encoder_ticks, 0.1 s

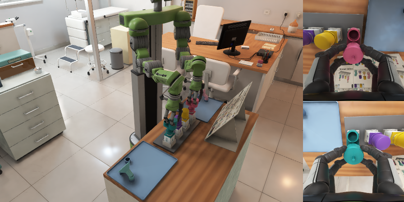R joints 15 40 52 17 125 140 3, 637 -347 199, 0 -1 -100, -31 95 -1, 30, tips 19 -22 145, 18 24 146, -18 23 145, -18 -23 145. L joints -32 34 45 40 108 161 68, 553 -91 190, 1 0 -100, -32 95 0, 29, tips 20 22 145, 18 -24 145, -18 -23 146, -18 22 145. Torso joints 743. Base. Camera 1348 -993 952, -68 48 -55, 58 81 -1
2216,2505,2644,2237,3476,3640,2080,30,19,-22,145,18,24,146,-18,23,145,-18,-23,145,1688,2431,2556,2501,3274,3883,2825,29,20,22,145,18,-24,145,-18,-23,146,-18,22,145,743,0,0,2048

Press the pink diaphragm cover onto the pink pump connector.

2217,2507,2639,2238,3478,3637,2082,15,17,8,131,26,-21,119,-10,-21,118,-10,21,119,1688,2431,2556,2495,3271,3885,2824,14,18,-9,130,21,21,120,-15,22,120,-15,-22,119,742,0,0,2048
